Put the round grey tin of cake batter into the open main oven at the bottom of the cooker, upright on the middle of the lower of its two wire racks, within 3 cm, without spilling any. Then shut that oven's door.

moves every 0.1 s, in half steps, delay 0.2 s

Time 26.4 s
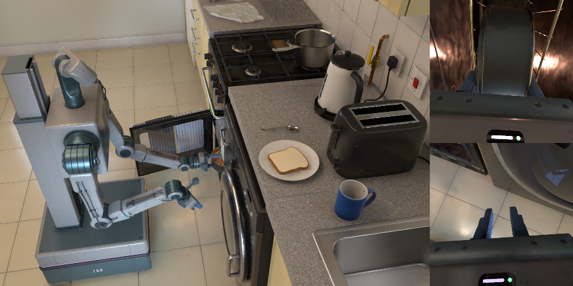C541 R481876568545583533559501419028e373864543 L510911684599500515500400500058e381862658

L506496500
L513502500
L516508500
L514508499
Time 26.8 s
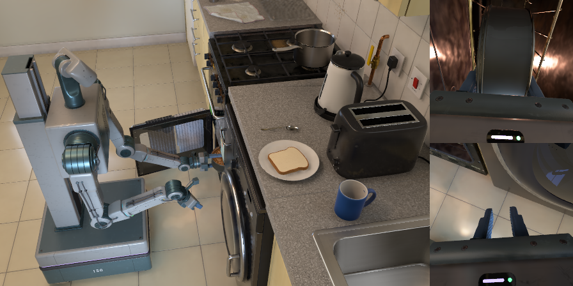C541 R481876568545583533559501419028e373864543 L510911684599500515500400500058e381862658

L510510501
L504512501500500500521
hold
hold
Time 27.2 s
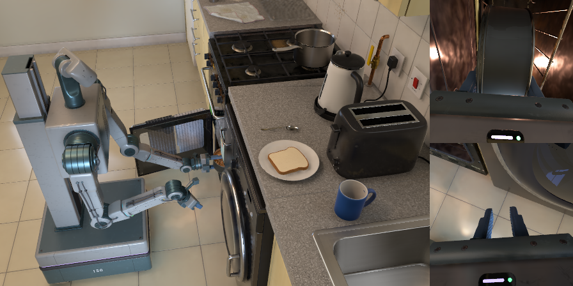C541 R481876568545583533559501419028e373864543 L512914684599500515500400500058e387860658

hold
L493506499
L480502496
L462498492
